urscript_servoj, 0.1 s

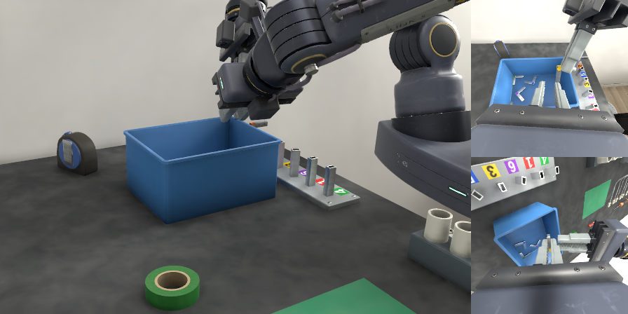R joints 3 27 12 97 7 40 2, 531 -89 1014, 26 52 -81, -2 84 54, 5. L joints -2 49 14 76 25 53 86, 564 -41 997, 0 -78 -63, -100 0 0, 19. Torso joints 508. Camera 884 676 1222, -39 -85 -35, -92 40 4
servoj([0.0556, 0.4734, 0.2148, 1.6855, 0.1292, 0.7055, 0.0405]) # right
rq_move(243) # right
servoj([-0.0387, 0.8485, 0.2420, 1.3302, 0.4445, 0.9169, 1.4950]) # left
rq_move(211) # left
set_torso([0.508])

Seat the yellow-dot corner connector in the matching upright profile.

servoj([-0.0618, 0.3991, 0.1283, 1.7843, -0.0318, 0.6987, 0.1418]) # right
rq_move(254) # right
servoj([-0.1690, 0.8654, 0.1443, 1.2433, 0.3360, 0.9656, 1.6200]) # left
rq_move(127) # left
